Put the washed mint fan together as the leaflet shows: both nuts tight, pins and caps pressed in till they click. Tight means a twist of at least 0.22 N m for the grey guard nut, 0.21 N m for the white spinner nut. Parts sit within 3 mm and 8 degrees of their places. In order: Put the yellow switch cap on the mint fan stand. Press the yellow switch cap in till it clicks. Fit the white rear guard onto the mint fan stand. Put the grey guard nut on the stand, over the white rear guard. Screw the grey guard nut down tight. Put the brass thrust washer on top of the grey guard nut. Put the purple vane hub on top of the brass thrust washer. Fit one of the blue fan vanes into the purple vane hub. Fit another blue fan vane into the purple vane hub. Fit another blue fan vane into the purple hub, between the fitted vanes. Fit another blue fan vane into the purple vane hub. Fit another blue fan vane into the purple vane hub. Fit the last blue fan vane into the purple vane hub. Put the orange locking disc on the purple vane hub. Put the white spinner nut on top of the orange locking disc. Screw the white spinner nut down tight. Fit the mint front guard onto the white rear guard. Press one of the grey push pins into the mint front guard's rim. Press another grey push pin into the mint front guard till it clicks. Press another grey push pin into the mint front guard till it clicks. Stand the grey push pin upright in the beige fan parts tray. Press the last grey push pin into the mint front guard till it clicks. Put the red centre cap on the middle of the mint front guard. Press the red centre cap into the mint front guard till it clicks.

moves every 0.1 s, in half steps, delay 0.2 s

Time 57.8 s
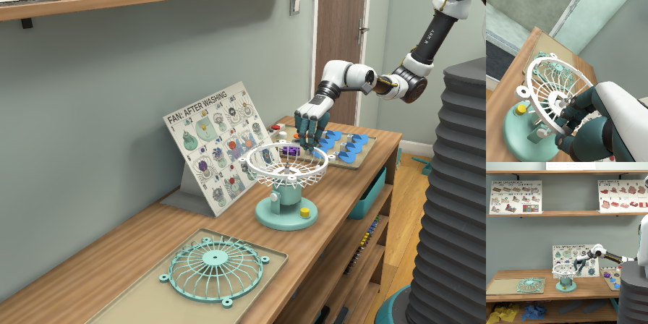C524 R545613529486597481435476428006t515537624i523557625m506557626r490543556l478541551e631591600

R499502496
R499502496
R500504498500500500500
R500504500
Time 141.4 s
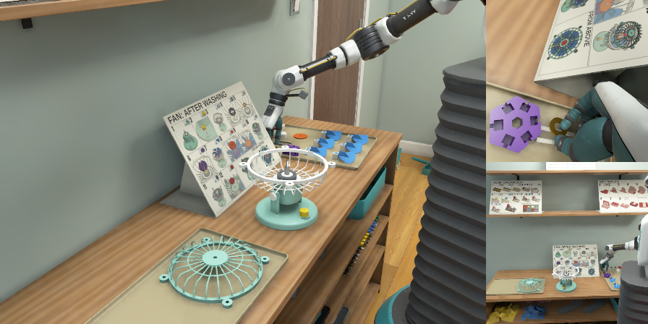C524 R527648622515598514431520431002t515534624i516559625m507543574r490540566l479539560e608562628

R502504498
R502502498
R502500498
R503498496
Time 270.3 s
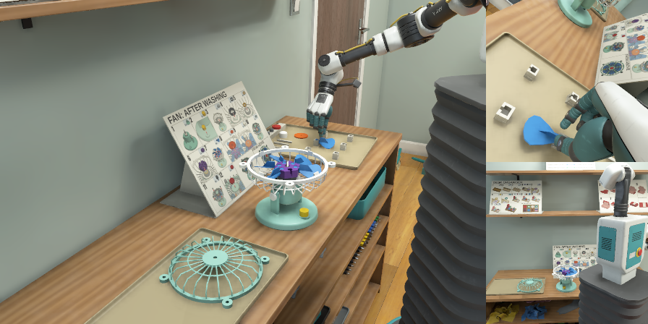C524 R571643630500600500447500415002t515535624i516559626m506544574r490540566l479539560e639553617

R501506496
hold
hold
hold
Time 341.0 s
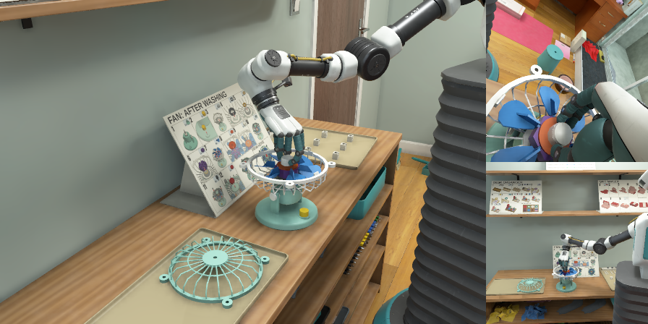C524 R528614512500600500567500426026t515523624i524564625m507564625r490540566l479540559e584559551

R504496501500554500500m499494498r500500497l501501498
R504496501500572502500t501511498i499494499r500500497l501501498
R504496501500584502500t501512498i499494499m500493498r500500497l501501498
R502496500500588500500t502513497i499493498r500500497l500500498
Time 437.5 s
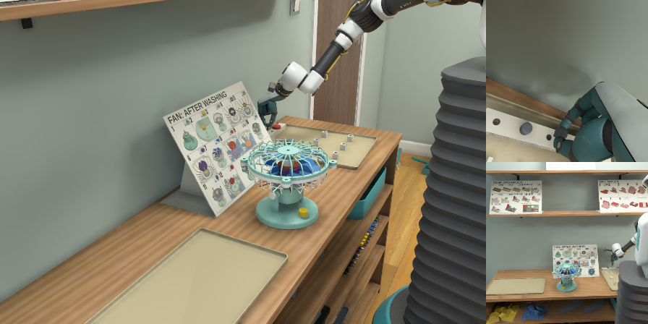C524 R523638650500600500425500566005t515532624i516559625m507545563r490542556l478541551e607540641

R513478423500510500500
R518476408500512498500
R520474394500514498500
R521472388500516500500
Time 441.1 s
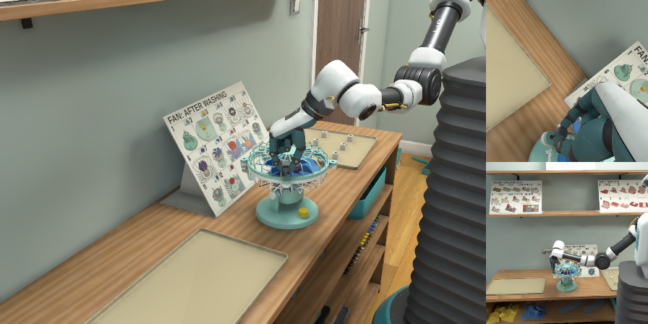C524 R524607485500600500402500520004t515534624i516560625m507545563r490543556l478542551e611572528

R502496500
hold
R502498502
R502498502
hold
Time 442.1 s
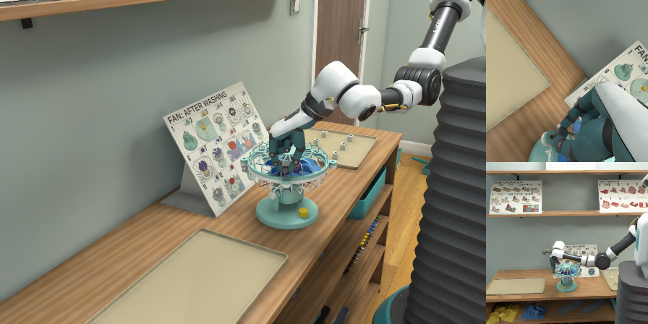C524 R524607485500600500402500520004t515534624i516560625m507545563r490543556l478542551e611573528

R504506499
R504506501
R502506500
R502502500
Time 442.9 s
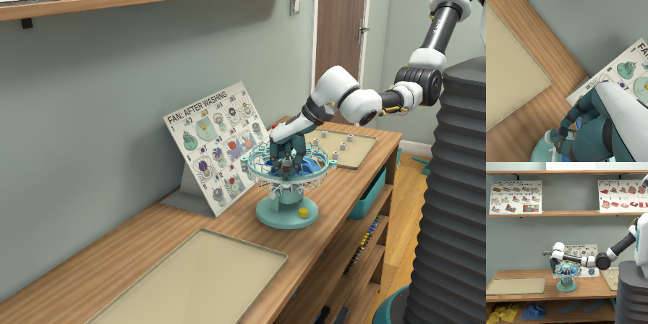C524 R524610485500600500402500520004t515534624i516560625m507545563r490543556l478542551e612573528

R504498499
hold
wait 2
R504502501t502517494i504481493m500500501r500500501l501499501
R504508501t503525490i505473488
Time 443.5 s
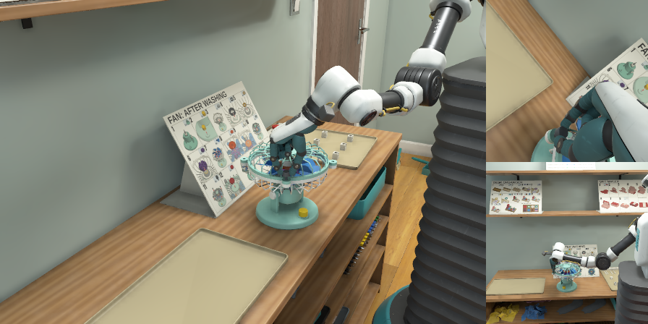C524 R524610485500600500402500520004t515534624i516560625m507545563r490543556l478542551e612573528

R504510501t503526489i504473487
R504512501i503473487m500500499
R504512501r500500499
R504514501l500501499
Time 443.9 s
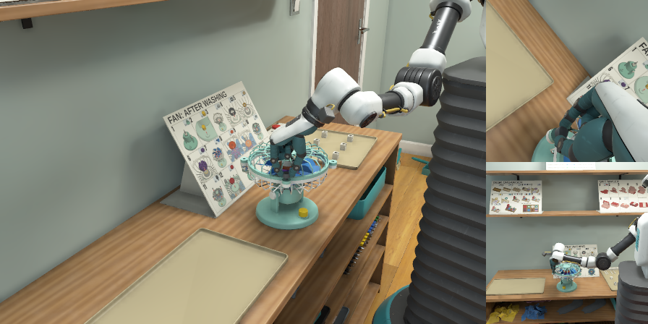C524 R524611485500600500402500520003t515534623i517559625m507545563r490543557l478541551e612573529

R504518501
R504520501
hold
hold
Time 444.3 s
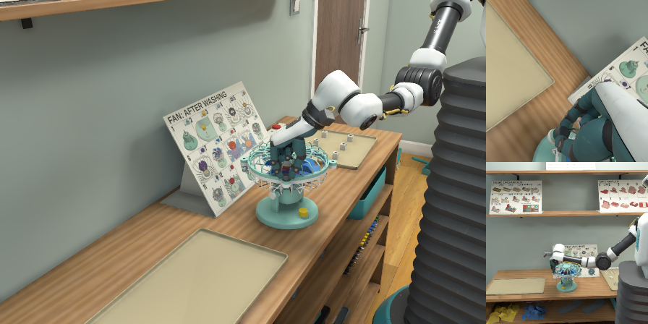C524 R524612485499600500402499520003t514534623i516559625m507545563r490543556l478542551e612573529

R504506501t505526489
R504500501
R504498501
R504494501
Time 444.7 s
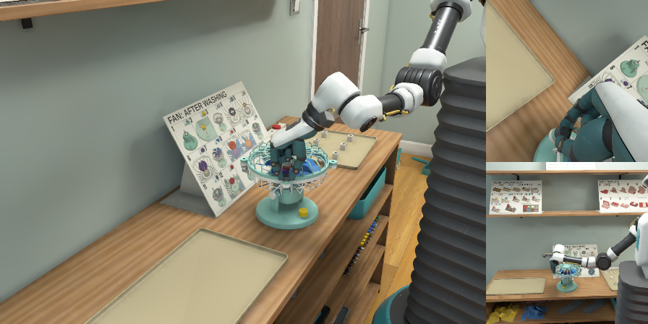C524 R524613485500600500402500520003t514534624i516559625m507545563r490543556l478542551e612573529

hold
hold
hold
hold
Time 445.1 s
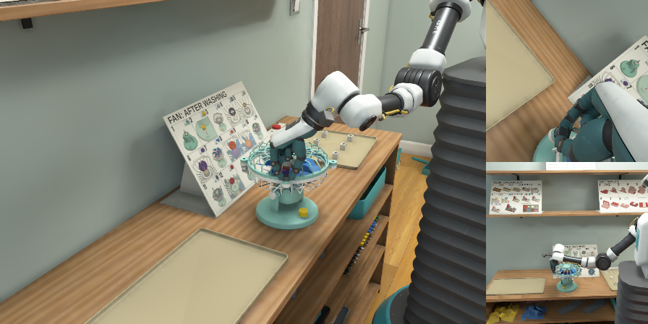C524 R524612485500600500402500520003t515534624i516559625m507545563r490543556l478542551e612574529

R504494501
R504492501t506526489
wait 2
Rt502514496i502486495
Rt499500500i500500501
Rt499498500i500502500
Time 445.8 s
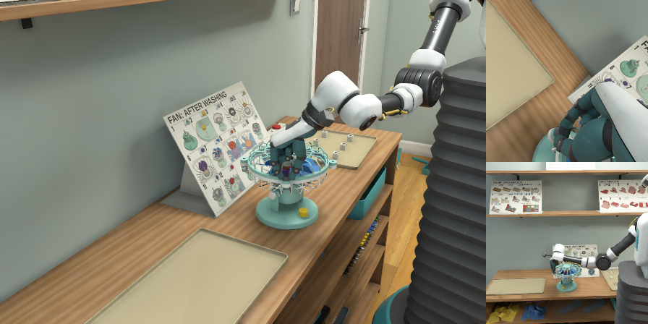C524 R524612485500600500402500520003t516534624i517559625m507545563r490543556l478542551e612574529

Rt500496499i500503499
Rt500493500i499507499m500500502r500499502l500499501
Ri499508499m500499507r500497503l501497503
Ri499505500m500498507r500498506l500498504
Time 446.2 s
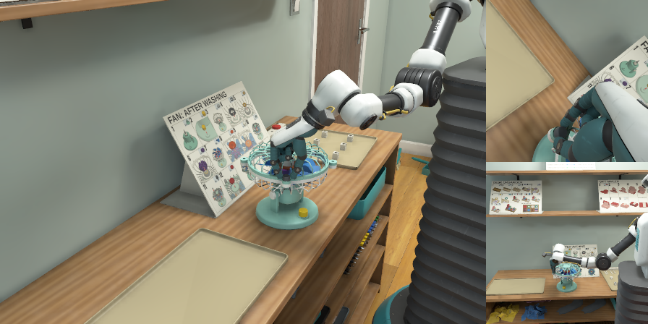C524 R525612485500600500402500520008t515530624i516562625m507545563r490543556l478542551e612574529

Rm499499507r500499504l501498504
R504490501m499500505l501500505
R504480501m500500502r500500502
R504470501m500500502r500500502l500500503
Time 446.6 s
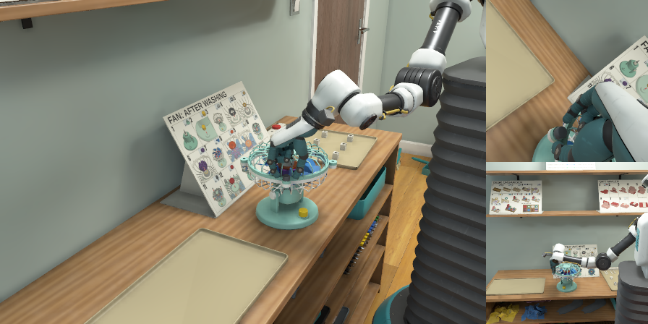C524 R524611485500600500402500520016t515525624i515569625m506543572r490540562l479539556e612574529

R502466500r500500502
R504464511r500500502
R508460530500502500500r500500502
R515462560500504500500r500500502
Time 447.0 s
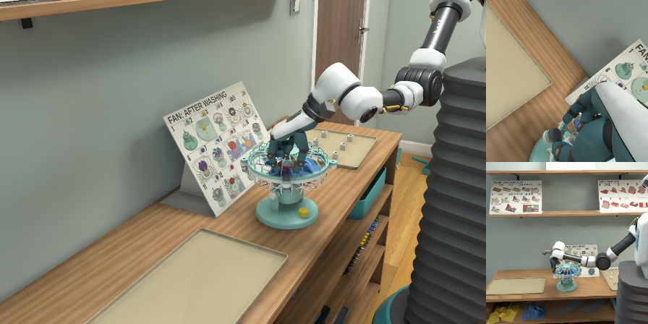C524 R525605486500600500402500520016t515525624i515569625m506543574r490540564l479539559e612573528

R520466589500504500500
R523474612500506500500
R527480625500506500500
R526490629500506500500
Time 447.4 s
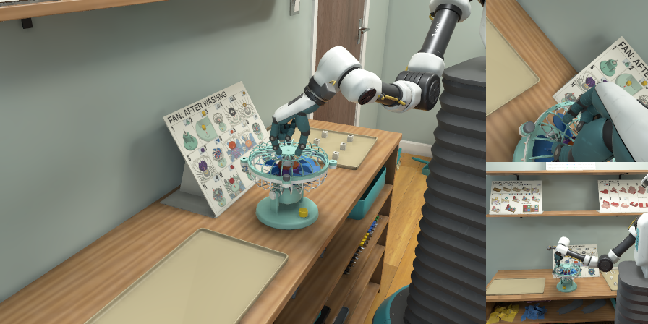C524 R527600500500600500403500523016t515525624i515569625m506543574r490540566l479539559e614581539

R526496631502508498500
R524504631502510498500
R520514628500510500500
R517524625500510500500
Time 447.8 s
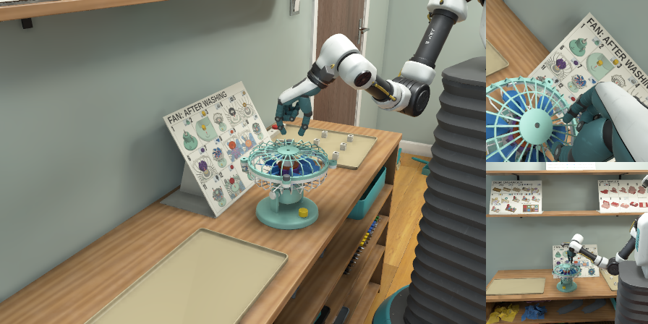C524 R533598527500600500404500528016t515525624i515569625m506543574r490540566l479539559e615589563

R513532625502510498500
R509540622502512498500
R508550620500512500500
R505556613500514500500
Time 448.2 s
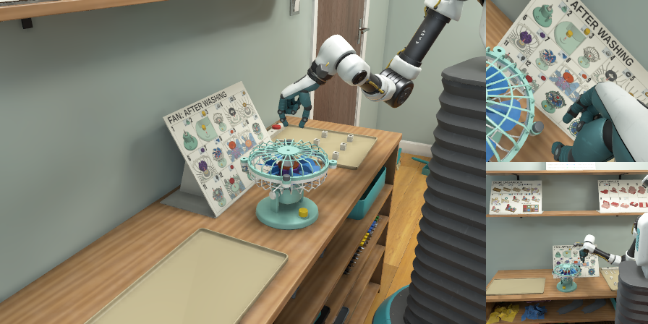C524 R536605553500600500406500535016t515525624i515569625m506543574r490540566l479539559e615585599

R501562612500514500500
R497566609500514500500
R494566607500512500500
R491562610500512500500
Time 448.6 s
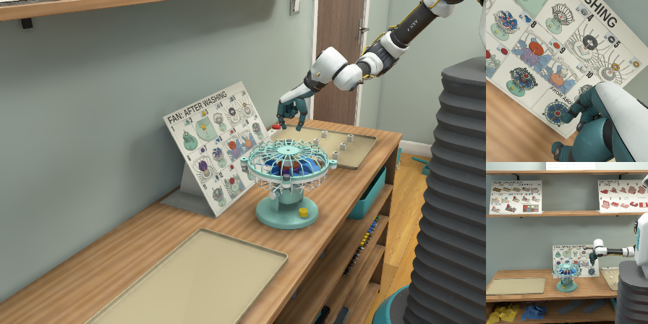C524 R536619581500600500411500545016t515525624i515569625m506543574r490540566l479539559e614564629

R486558613500510500500
R479550610500508500500
R473540609
R463526609500498500500
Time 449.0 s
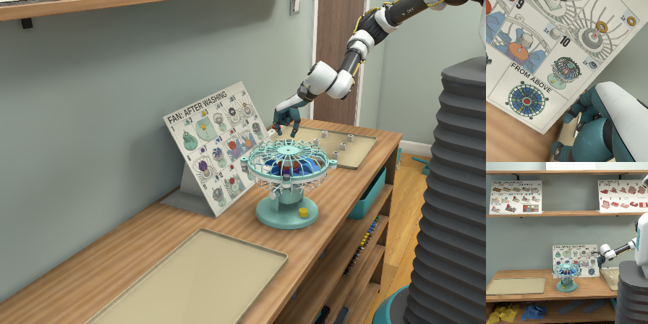C524 R534631602500600500414500551016t515525624i515569625m506543574r490540566l479539559e610546640

R455512609502494500500
R450504602502492502500
R454502593500492502500
R463500578500494500500
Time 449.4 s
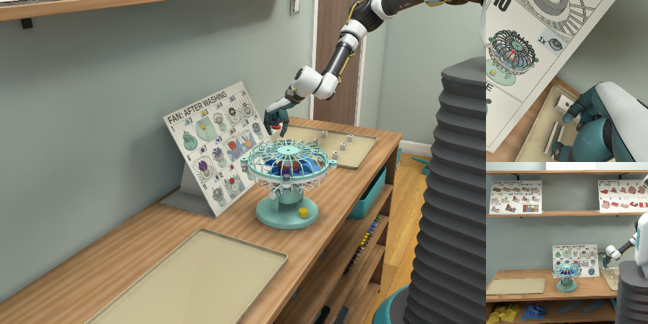C524 R526637625500600500413500549016t515525624i515569625m506543574r490540566l479539559e606539641

R472498560500494500500
R485498536
hold
R502496500
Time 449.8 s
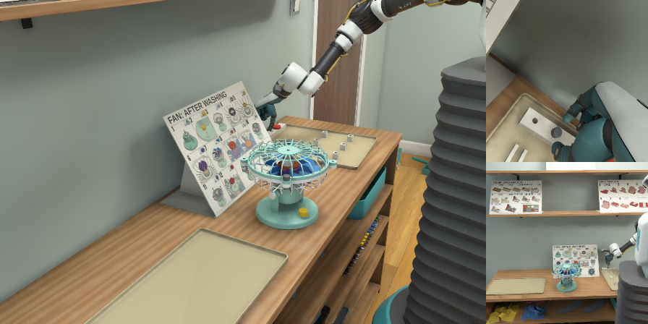C524 R518638641501600499411501545016t515525624i515569625m506543574r490540566l479539559e607543640

hold
hold
R501510496502500500500
R499526496
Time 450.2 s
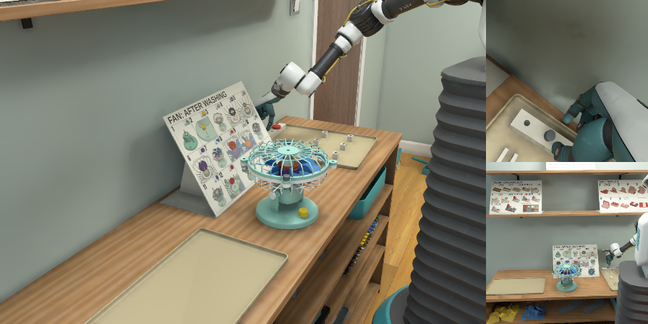C524 R518638642500600499411501545016t515525624i515569625m506543574r490540566l479539559e607543639

R501530494
R501522494502500502500
R503516496
R503514496
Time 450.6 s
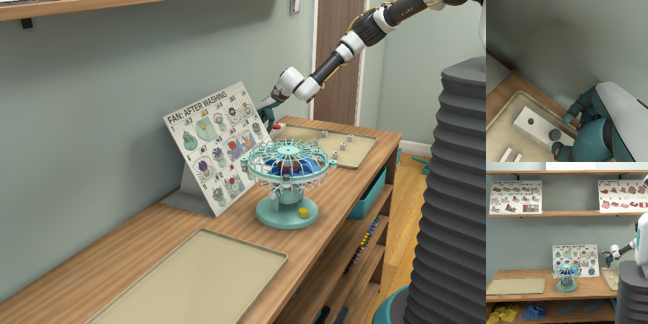C524 R518643641500600500411500545016t515525624i515569625m506543574r490540566l479539559e610554635

hold
hold
hold
R502496498
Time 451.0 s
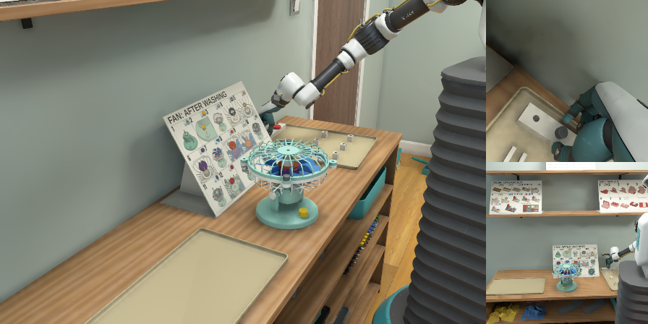C524 R518646641499600500411499545016t515525624i515569625m506543574r490540566l479539559e611557634

hold
Rt500504500i500496500
hold
Rt500504500i500496500
Rt500503500i500496500
Rt500503500i500496500
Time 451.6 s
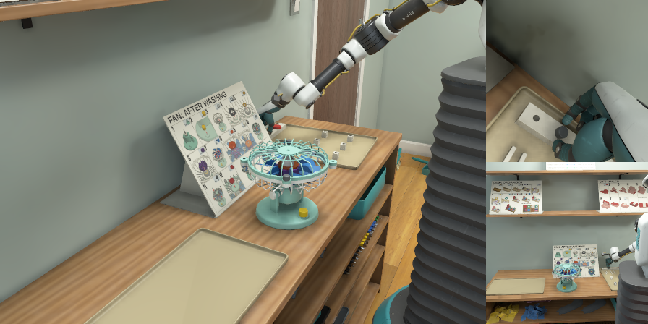C524 R518647641499600500411499545010t515529624i516565625m506543574r490540566l479539559e611557634

Rt500503500i500495500
Rt499503500i500495500
Rt499503500i500495500
Rt500502499i500497499
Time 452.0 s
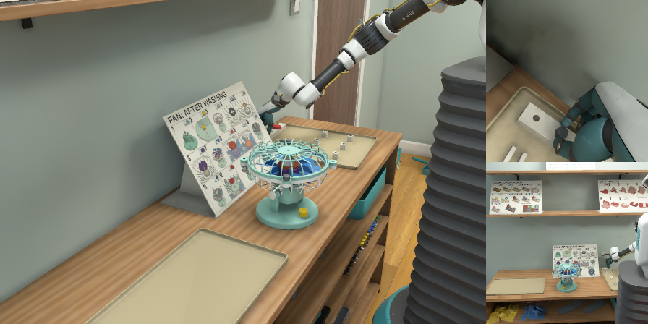C524 R518646641499600500411499545005t515532624i515561626m506543574r490540566l479539559e611557634

Rt501506498i501494497m500500498r500500498l500500499
Rt502511497i502490496m500500497r500500497l501500497
Rm500500497r500500497
Rt501511497m500500497r500500497l501501497
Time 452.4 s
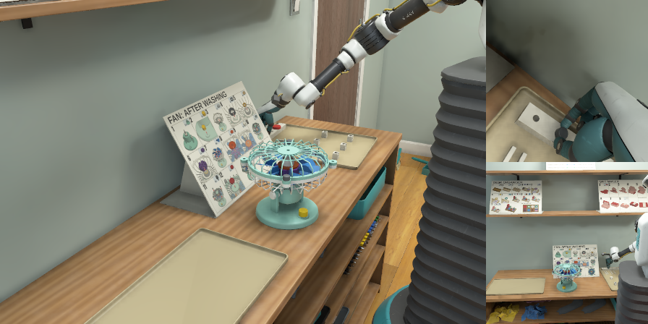C524 R518646641499600500411499545004t515533624i516559625m506543572r490540564l479539557e611557634

Rm500500497r500500497
R500490498m500500497r500500497l500500498
R500482498m500500497r500500497l500500498
R502476498
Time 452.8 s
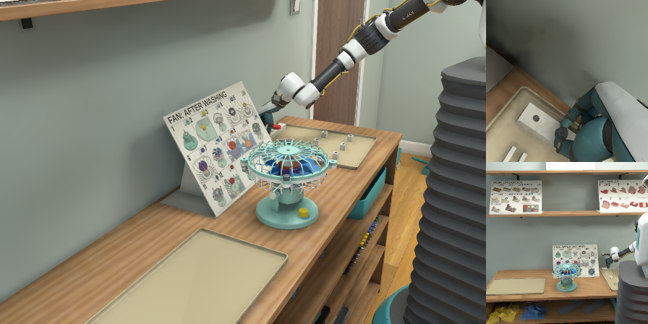C524 R518646641499600500411499545004t515533624i516559625m506543568r491540561l479540555e611557634

R503476496m500500497r500501498l500501498
R503470496
R502462498
R503466496t502510497m500501498r499501498l500501499
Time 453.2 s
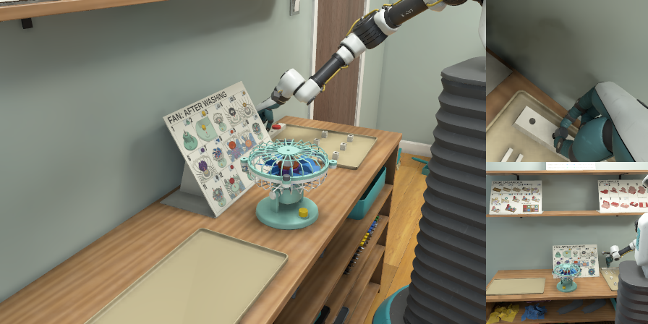C524 R518642641499600501411499545004t515533624i516559625m506544565r491541558l479541552e610551637

R503480496
hold
Rr500502499
hold
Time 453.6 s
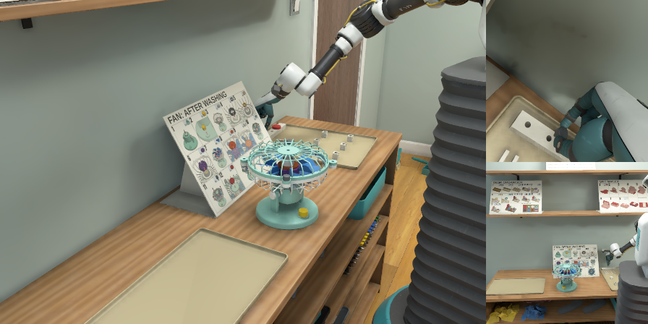C524 R518638641499600500411499545004t516533624i516559625m506545563r490543556l478542551e607544639

hold
R503494496
hold
R503494496
R503494496
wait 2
R511492476500504500500
R521486453500510500500
R530480426500514500500
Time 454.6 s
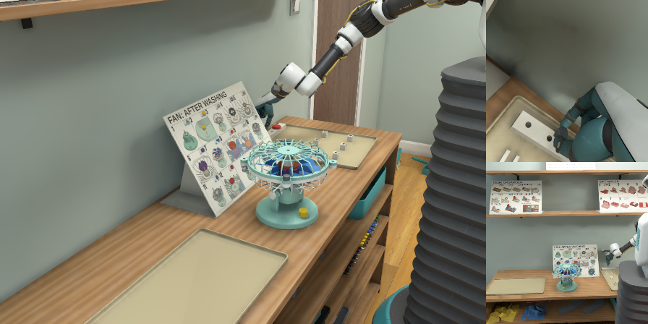C524 R518638641499600500411499545004t516533624i516559625m506545563r490543556l478542551e607543639

R538476409500518498500
R544474396500520498500
R545474393500522498500
R545474393500518500500
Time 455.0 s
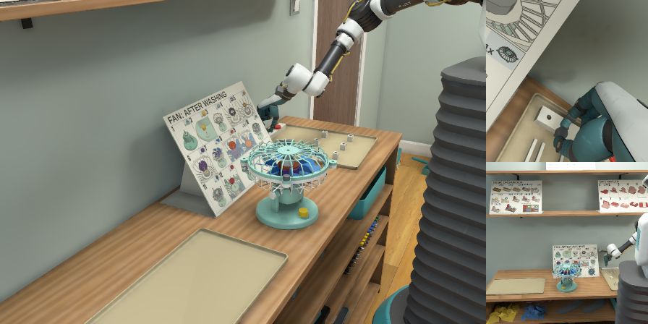C524 R524635625500600500416499555004t516533624i516559625m506545563r490543556l478542551e605539640

R547472395500510500500
R548470397500496498500
R552468398500482498500
R554466396500468500500
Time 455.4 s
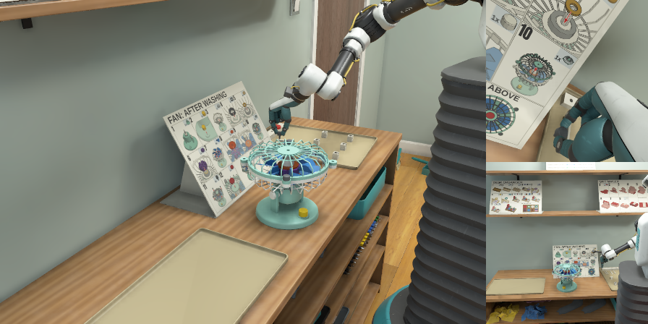C524 R533629603499600501422499563004t516533624i516559625m506545563r490543556l478542551e612554636

R556464399500458500500
R558462401500450498500
R558460401498444498500
R557460403498442500500
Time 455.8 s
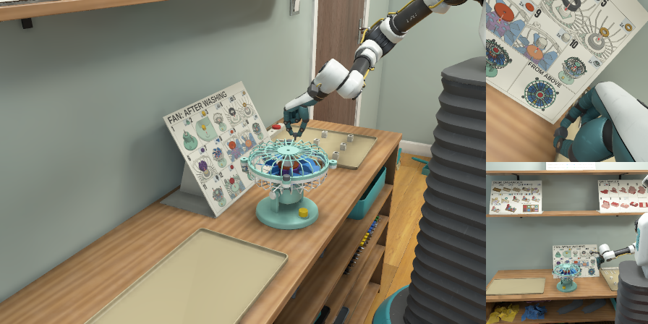C524 R546621579500600501407499537004t516533624i516559625m506545563r490543556l478542551e620564633

R555460405500438500500
R551462404500436500500
R544464407500438500500
R540466408498438498500
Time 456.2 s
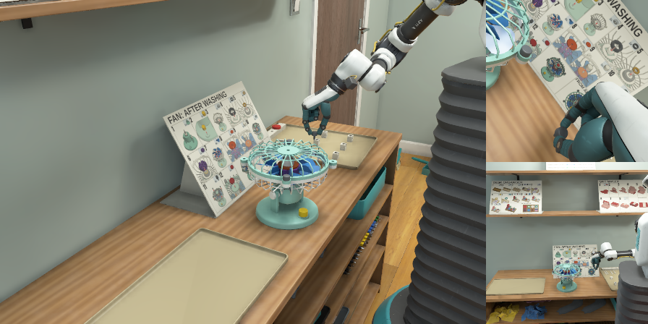C524 R557613560499600501400499494004t516533624i516559625m506545563r490543556l478542551e628575626

R532468406500436498500
R524470409500436500500
R513472411500436500500
R502476415500438498500
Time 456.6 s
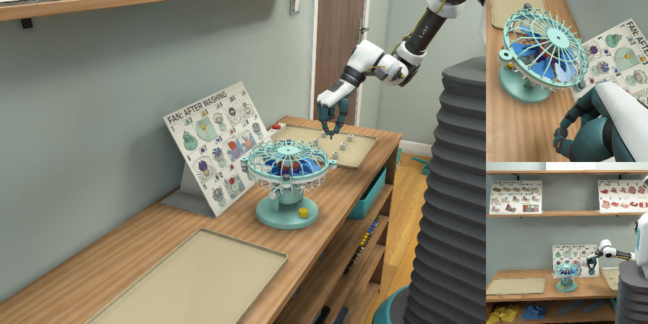C524 R564607541500600500413500451004t516533624i516559625m506545563r490543556l478542551e632586611

R492480415500438498500
R481484417500436500500
R473488419498438500500
R473492428498446498500
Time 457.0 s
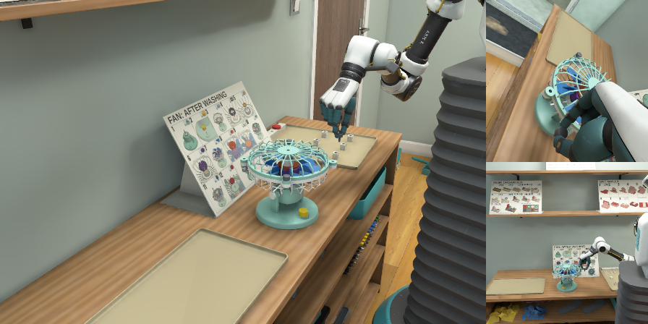C524 R563603525500600501439500421004t516533624i516559625m506545563r490543556l478542551e623590595

R477496439500454500500
R482502454500464500500
R490508469500476500500
R495520485500488500500
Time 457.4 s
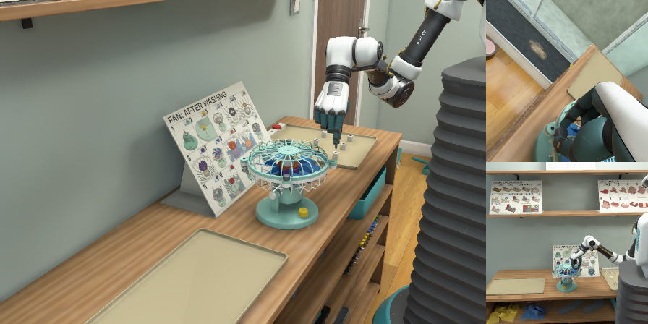C524 R558602511500600500472500404004t516533624i516559625m506545563r490543556l478542551e614589581

R501526496
R504520501
hold
hold
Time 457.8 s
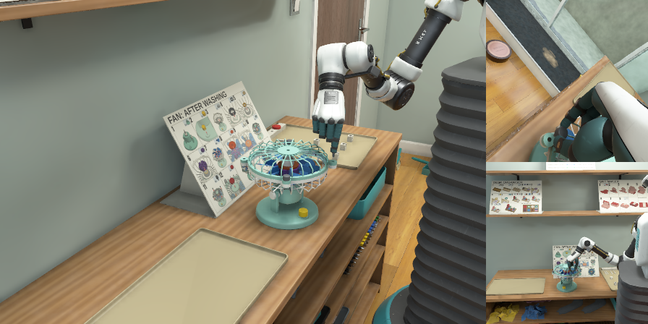C524 R556607509501600501480501402004t516533624i516559625m506545563r490543556l478542551e615589579

hold
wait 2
R500498500
hold
hold
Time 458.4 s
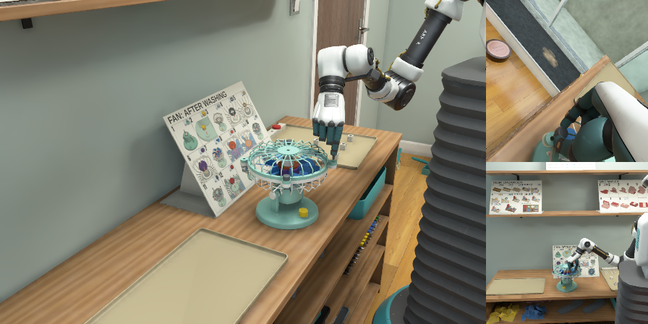C524 R556607509500600501480501402004t516533624i516559625m506545563r490543556l478542551e615589579

hold
R504500503
R505502505498500502500
R503504505
R504506501
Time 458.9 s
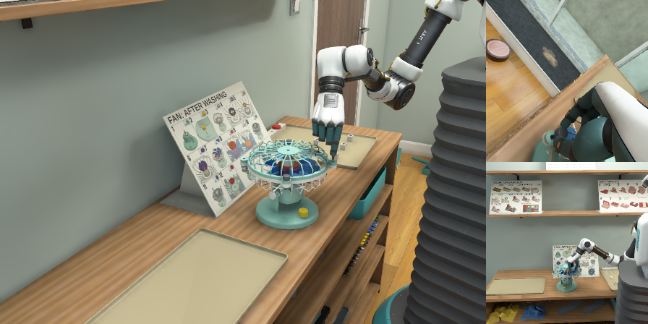C524 R556608509500600500480500402004t516533624i516559625m506545563r490543556l478542551e615589580

R502506498
R502506498
hold
R502500498
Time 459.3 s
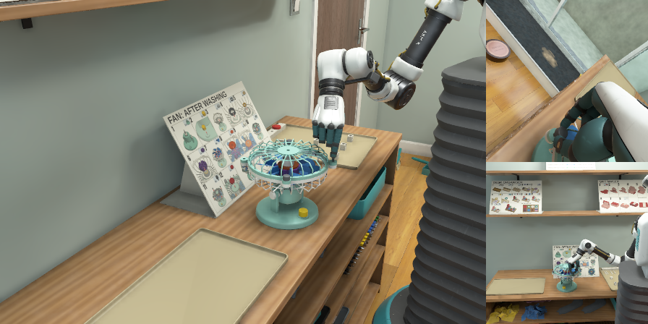C524 R556609510500600499480499402004t516533624i516559625m506545563r490543556l478542551e616590581

hold
hold
R502502500t502514495i502488496
R502508498t503522491i503480492r500500501
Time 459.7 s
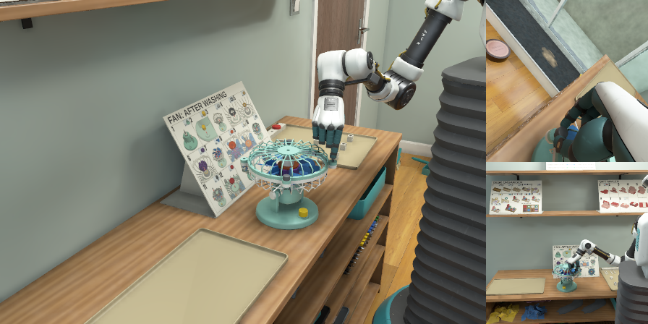C524 R556610510500600499480499402004t516533624i516559625m506545563r490543556l478542551e616590581

R502510498t503526489i504475489
R502512500
R502512500r500500499
R502514500
